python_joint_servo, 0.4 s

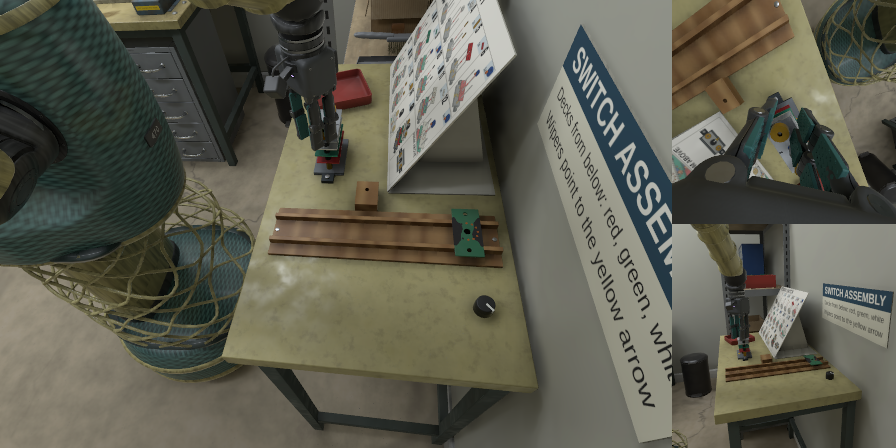R joints 141 29 53 126 -55 -63 30, 536 -42 110, 0 -1 -100, -68 73 0, 29. Torso joints 426. Camera 642 -551 521, -11 59 -80, 99 7 -8
arm.servo_j([2.466, 0.504, 0.918, 2.197, -0.965, -1.091, 0.524])
arm.gripper.move(0.029)
torso.move(0.426)

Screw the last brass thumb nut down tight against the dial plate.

arm.servo_j([2.329, 0.582, 1.053, 2.174, -1.064, -1.218, -0.300])
